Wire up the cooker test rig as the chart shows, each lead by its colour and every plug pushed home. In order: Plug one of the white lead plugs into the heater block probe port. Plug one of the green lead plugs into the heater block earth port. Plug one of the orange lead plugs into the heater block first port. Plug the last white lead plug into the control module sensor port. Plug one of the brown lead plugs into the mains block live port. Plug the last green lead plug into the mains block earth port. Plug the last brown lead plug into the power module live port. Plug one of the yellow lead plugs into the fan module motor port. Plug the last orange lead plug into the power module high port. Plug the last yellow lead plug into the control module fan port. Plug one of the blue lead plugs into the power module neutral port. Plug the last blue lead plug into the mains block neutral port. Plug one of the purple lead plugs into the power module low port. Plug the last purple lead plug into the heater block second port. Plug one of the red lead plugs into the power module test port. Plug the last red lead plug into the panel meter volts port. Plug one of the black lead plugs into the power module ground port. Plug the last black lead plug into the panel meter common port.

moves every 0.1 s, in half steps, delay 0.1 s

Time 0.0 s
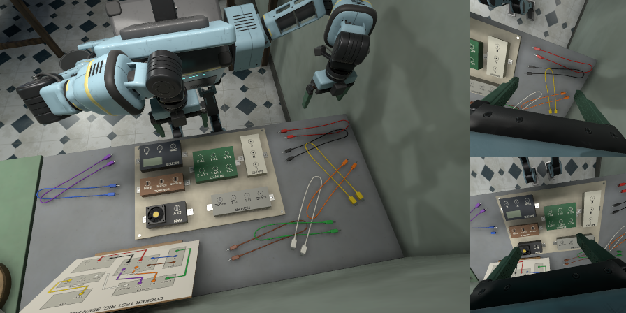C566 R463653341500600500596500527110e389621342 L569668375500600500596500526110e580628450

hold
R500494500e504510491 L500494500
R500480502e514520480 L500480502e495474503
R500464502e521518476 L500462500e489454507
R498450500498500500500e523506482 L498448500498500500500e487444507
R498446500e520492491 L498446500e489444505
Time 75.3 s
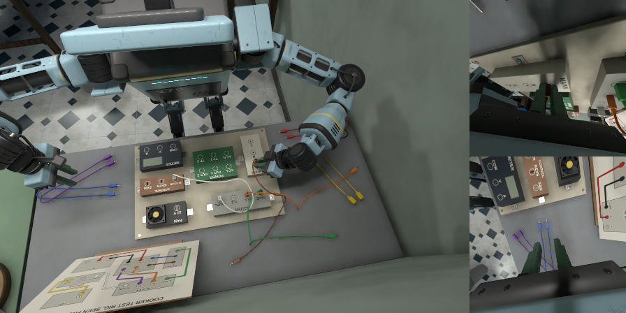C566 R378679312517598502516499401025e314643363 L519719342442578522465500406011e592667394

hold
hold
L504498499
L511486495
L524466490
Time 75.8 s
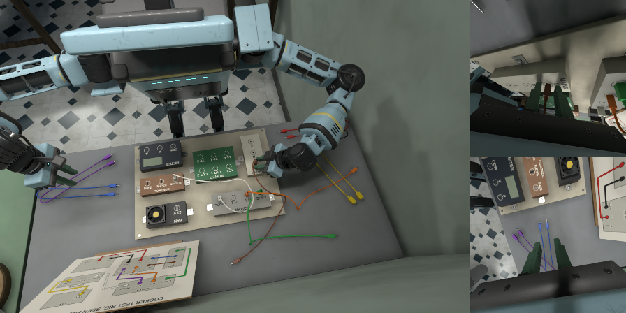C566 R378679312517598502516499401025e314643363 L520718341442578522465500406025e592667394

L543442483
L557424478500500498500
L562414477500498490500
L561420471499494478521
L563442452496492464500e492468467
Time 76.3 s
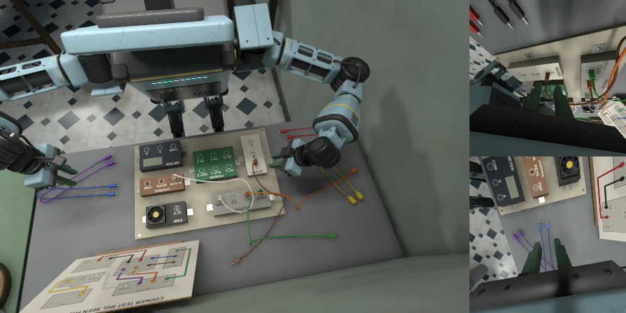C566 R378679312517598502516499401025e314643363 L534698336448583520467502405030e593660395

L564470433495490454500e483472446
L566494423494490448500e477480438
L568510422493488446500e475484438
L566518425493488444500
L565524427493488444500
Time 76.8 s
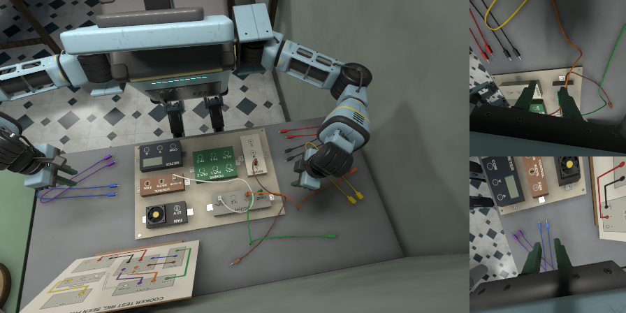C566 R378679312517598502516500401025e314643363 L552696316488599512480509402046e588655380

L561528430493490444500
L562530432493490444500
L562530432491488445500
L562530432491488445500
L562530432491490445500e451502442
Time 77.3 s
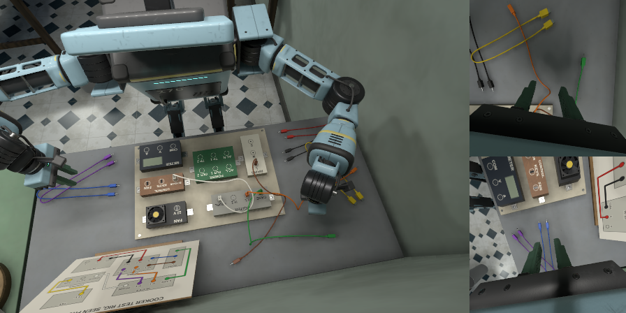C566 R378679312517598502516499401025e314643363 L569704298536593507496509400046e578655366

L561530430493490444500
L561536428493490444500
L558546431491490447500
L548556443493494454500
L533562459496496464500
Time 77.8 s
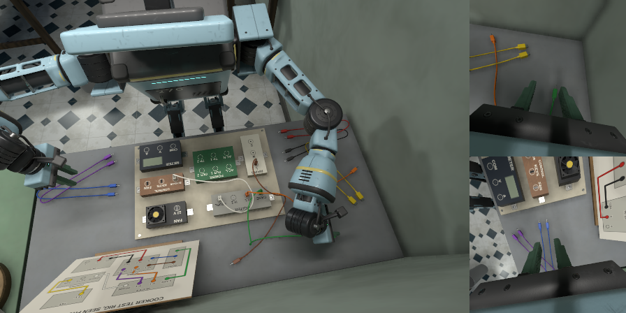C566 R378679312517598502516499401025e314643363 L584714281573568508509502400046e560661350

L517558477
L506546490498502492500
L501526498
hold
hold
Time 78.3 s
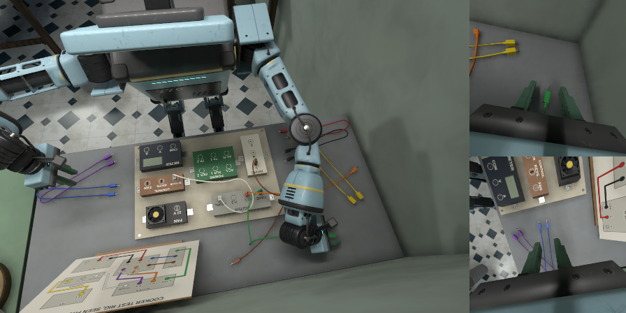C566 R378679312517598502517499401025e314643363 L587724278579561508510500401046e552668347

L500504500
L500504500500500500479
L498504499
L493506498500502500500
L493508496
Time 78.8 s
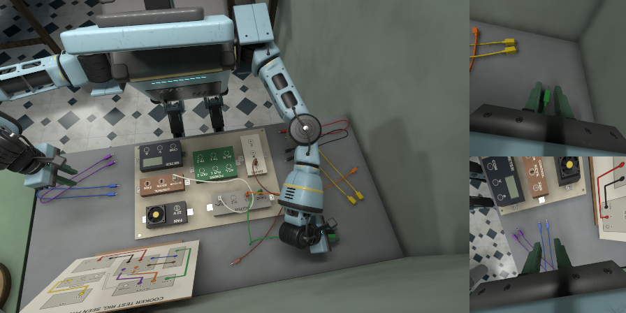C566 R378679312517598502516499401025e314643363 L586725278579561508509500400025e551668346

L493508498500502500500
L495508497500504500500
L495508497
L498510499
L498512499
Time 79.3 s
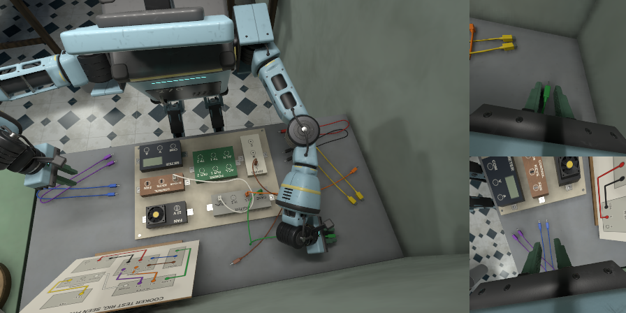C566 R378679312517598502516499401025e314643363 L585727277579561506507500400025e550669346

L500512498
L500510500
L500508500
L500510500
L500510500
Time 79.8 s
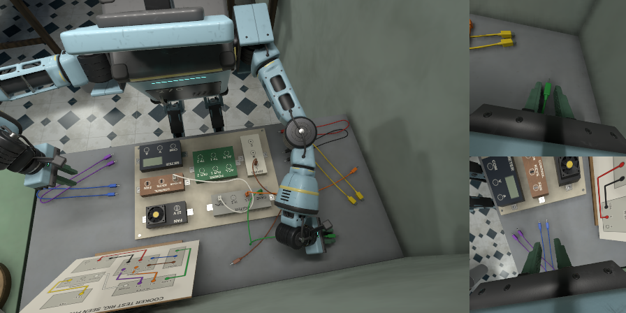C566 R378679312517598502516499401025e314643363 L585730277579561506507500400025e549671346

L500508500
L500508500
L500510500
L500500500
hold
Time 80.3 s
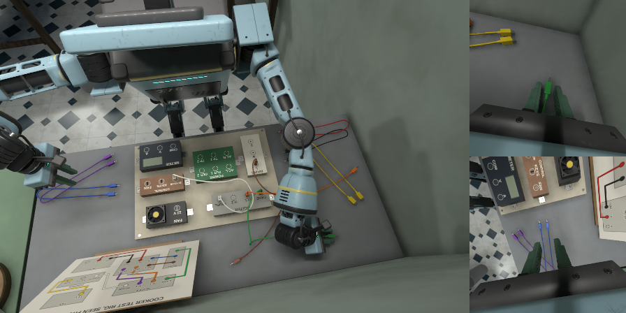C566 R378679312517598502516499401025e314643363 L585730277579561506508500400025e548672346

hold
hold
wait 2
L500500500500500500475
hold
hold
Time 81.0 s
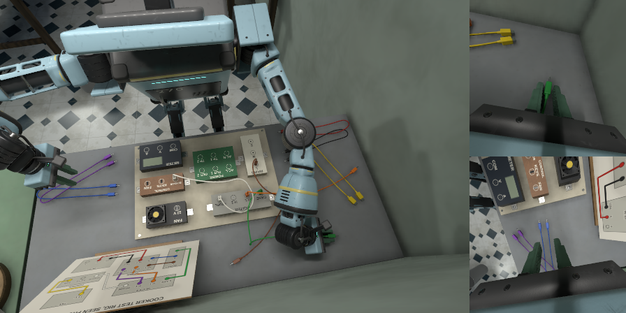C566 R378679312517598502516499401025e314643363 L585730277579561506507500400012e549672346

hold
hold
hold
L500494500
L500478500
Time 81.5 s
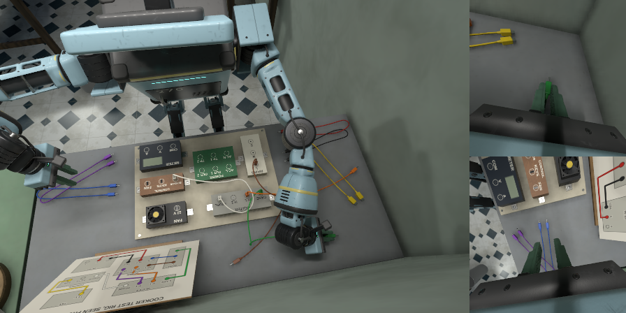C566 R378679312517598502516499401025e314643363 L585730277579561506507500400011e549671346

L500460500
L500448500
L500450500
L502470500
L500492500
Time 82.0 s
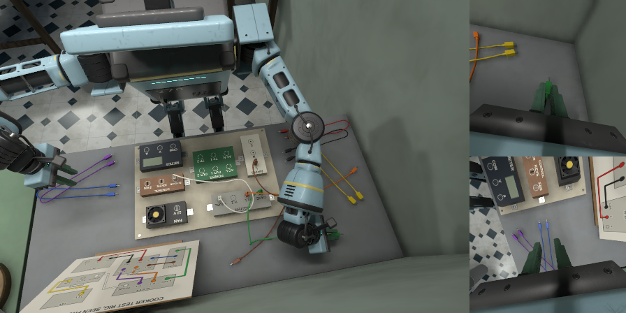C566 R378679312517598502516499401025e314643363 L585719277579561506507500400011e553666347

hold
hold
L489490521500506508500
L477480542498510517500
L473470560499512523500
L467468568501516529500e586468568
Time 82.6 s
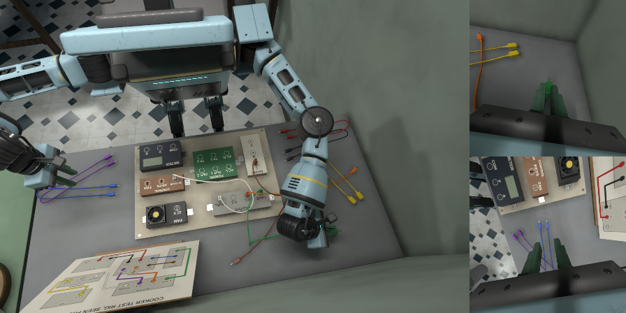C566 R378679312517598502516499401025e314643363 L581716283574567501502499400011e566662355

L460464575502518533500e581466573
L457462580505520538500
L456458582506522542500
L454458585508524543500
L453458585510526543500
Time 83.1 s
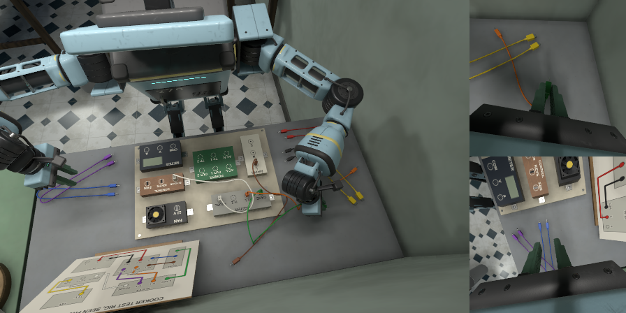C566 R378679312517598502516499401025e314643363 L571706303549587491483499401011e585655376

L451456586513526544500
L449456586515526544500
L447458589517526543500
L441464588519526545500e520482557
L432472586523528544500
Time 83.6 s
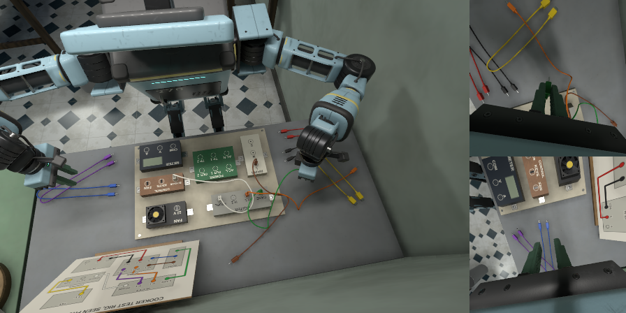C566 R378679312517598502516499401025e314643363 L557695326510599495460499409011e594651394

L422480580522528542500
L414492578524526540500
L411496577525526537500
L411496575527526535500
L411498575528524532500
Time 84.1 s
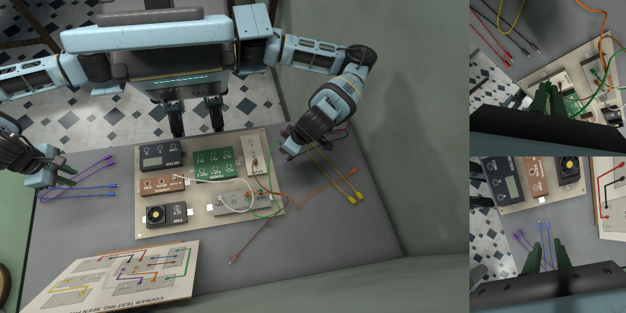C566 R378679312517598502516500401025e314643363 L536691348477596517439499421011e595652398

L413502574528522530500
L422518570525522527500e493516481
L436542558524520525500e493522481
L456562541519514518500
L480574519511506510500
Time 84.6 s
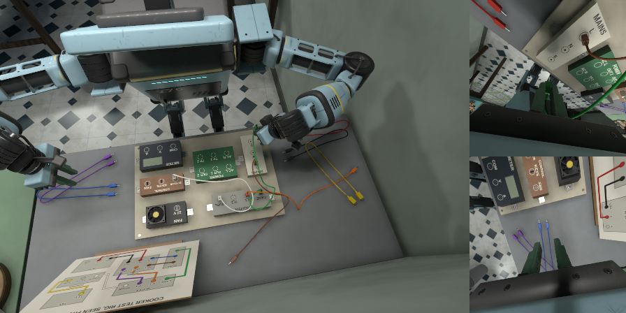C566 R378679312517598502516499401025e314643363 L516697365461581544424500435011e593658393

L495570505503502503500
L500554500
L500532500
L500514500
hold
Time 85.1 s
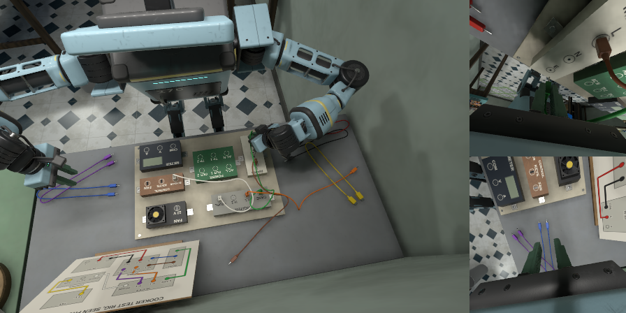C566 R378679312517598502516499401025e314643363 L515711366460579547423499436011e593663393

hold
L500500500
L500504500
L502508500
L502510500
L500510500501500498500
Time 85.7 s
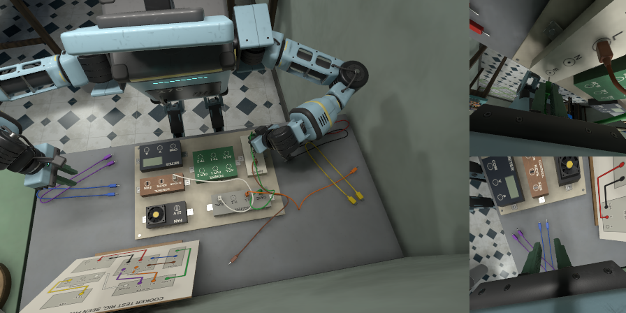C566 R378679312517598502516499401025e314643363 L515712366460579547423499436011e593663393

L500510500
L500510500
L500510500
L500510500
L500510500
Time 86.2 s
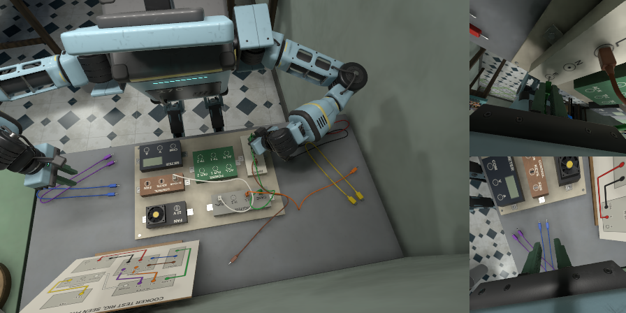C566 R378679312517598502516499401025e314643363 L515715366461579547423500436011e592664393

L500510502
L500512502
L500514502
L500512502
L500514502
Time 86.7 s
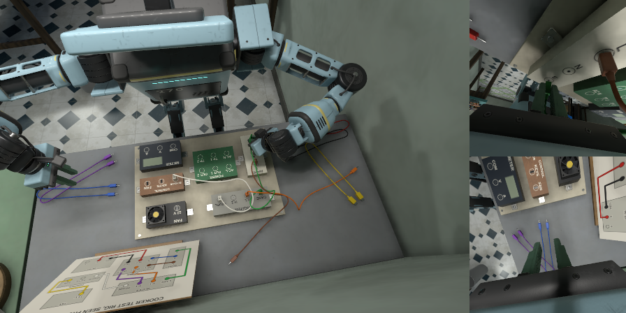C566 R378679312517598502516499401025e314643363 L515717366460578548423500436011e592665393

L500518502
L500520502
L500518502
L500520502
L500500500500500500500
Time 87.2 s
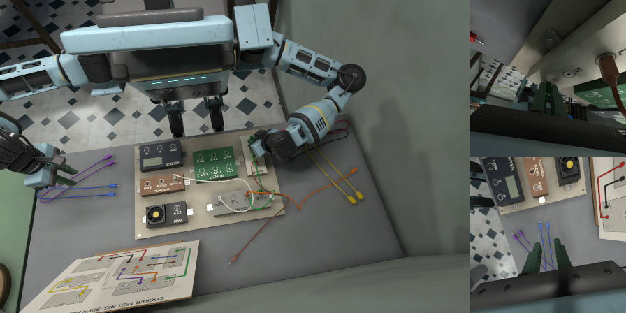C566 R378679312517598502516499401025e314643363 L515718366460578548423500436011e592666393

hold
L500500500498500499500
hold
hold
hold
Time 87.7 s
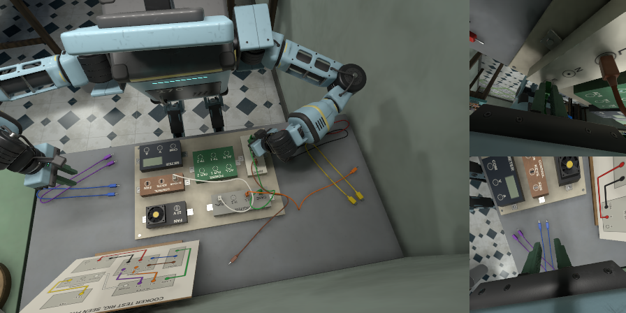C566 R378679312517598502516499401025e314643363 L515718366460579548423500436011e592666393

L500500500500500500514
hold
hold
hold
L502496500
L508484492
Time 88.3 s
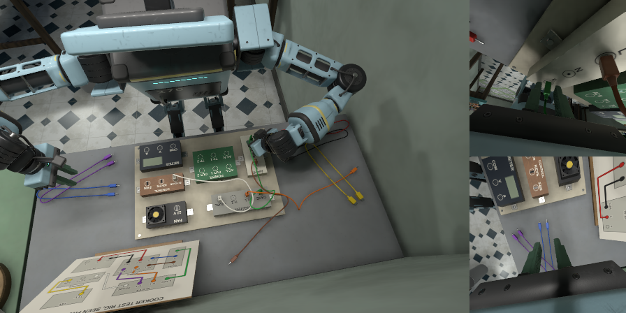C566 R378679312517598502516499401025e314643363 L515717366460579548423500436025e592665393

L518466479
L530442464
L538424454500502498500
L541416449495506495500
L534424445489512490521
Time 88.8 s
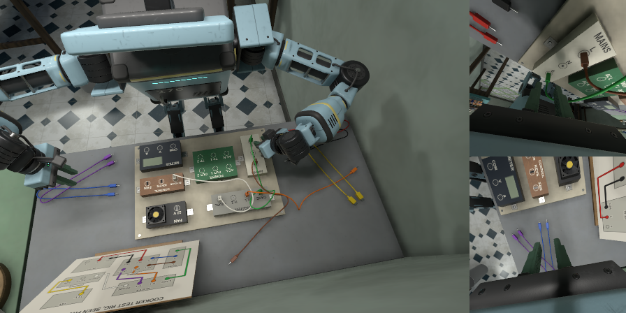C566 R378679312517598502516499401025e314643363 L523701356463580547422500437025e592660391

L512450429480520486500e477472440
L491474410471528482500
L480492398466532477500
L477502394462532478500
L477506394458534481500
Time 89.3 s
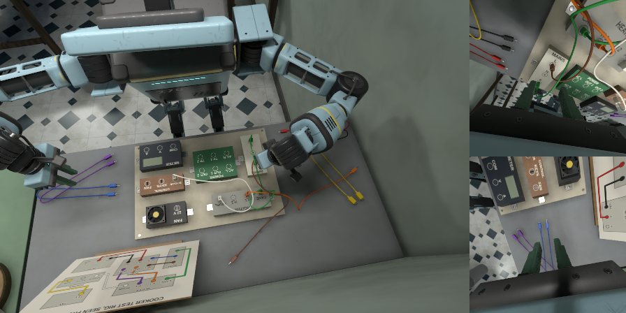C566 R378679312517598502516500401025e314643363 L522694333487595530409500458046e582655371

L477504394457534484500e458484446
L477502394456534488500e460484454
L477502396455534490500e467492465
L476504399455534492500e473498472
L474502399453534495500
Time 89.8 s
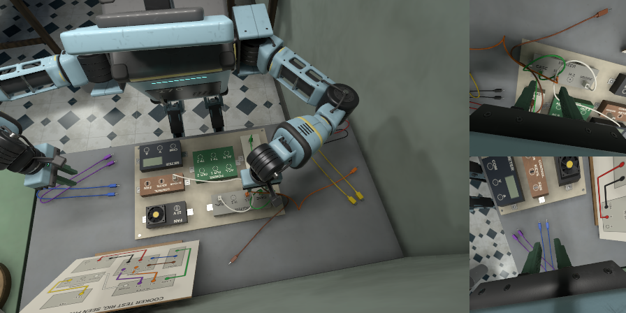C566 R378679312517598502516499401025e314643363 L516694305501600492401500488046e572652359

L472502398454534499500
L470502398453536501500
L470510398453536503500
L468520399454536507500
L467538405455534511500
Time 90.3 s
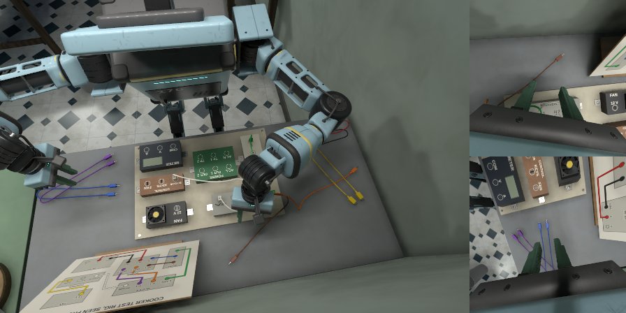C566 R378679312517598502516499401025e314643363 L508696278491588454402500520046e568657356

L467554415456534513500
L471572431458534514500e501562514
L477584446462530515500e500564516
L485586464470524513500
L489580480478518511500
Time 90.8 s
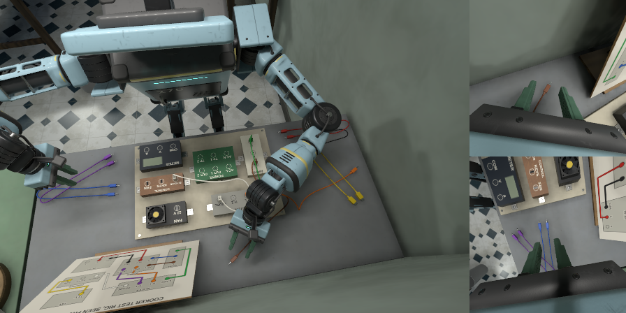C566 R378679312517598502516499401025e314643363 L501714261466566433411500545046e567673358

L494564493487510507500
L498548500
L500524500
hold
hold
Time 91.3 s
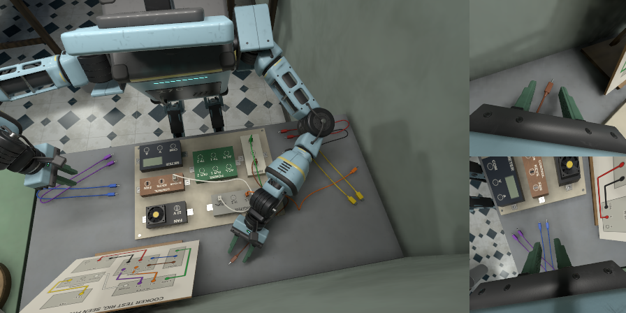C566 R378679312517598502516499401025e314643363 L501724259461561431413500549046e566679359

L498500500500500500479
L498502499
L495504497500502500500
L495506495
L492506494500502500500
